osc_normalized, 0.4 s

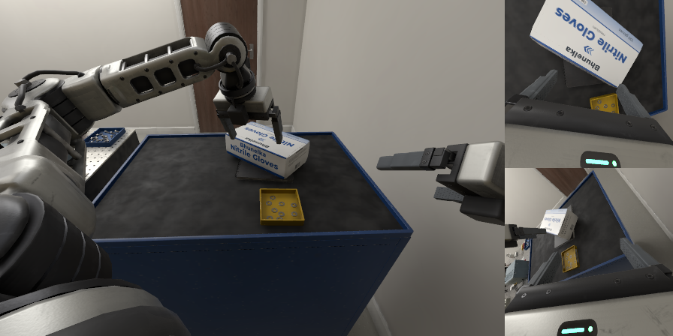R 473 54 1108, 44 70 -56, 56 -70 -44, 110. L 454 376 1082, 40 5 -92, 34 -94 10, 110. Camera 105 60 1313, 60 56 -57, 68 -73 0

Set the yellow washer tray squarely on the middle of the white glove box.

[-0.188, -0.501, 0.138, -0.131, -0.005, -0.048, -1.00, -0.223, -0.502, -0.162, 0.074, 0.053, 0.323, -1.00]
